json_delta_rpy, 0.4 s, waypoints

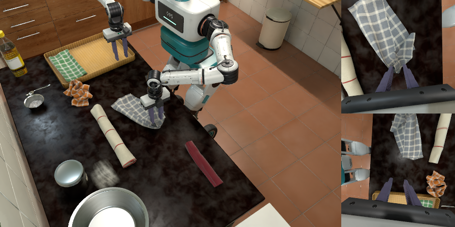R 427 -52 961, 0 0 -100, 99 -14 0, 40. L 473 295 819, 1 0 -100, -99 13 -1, 35. Base. Camera 974 1015 1897, -41 -50 -77, -77 63 0

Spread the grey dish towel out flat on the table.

{"right": {"position": {"x": -0.7, "y": -0.5, "z": 0.3}, "rotation": {"roll": 0.2, "pitch": -0.8, "yaw": 0.0}}, "left": {"position": {"x": -9.1, "y": -20.2, "z": 68.7}, "rotation": {"roll": 0.0, "pitch": -0.5, "yaw": 0.0}}}
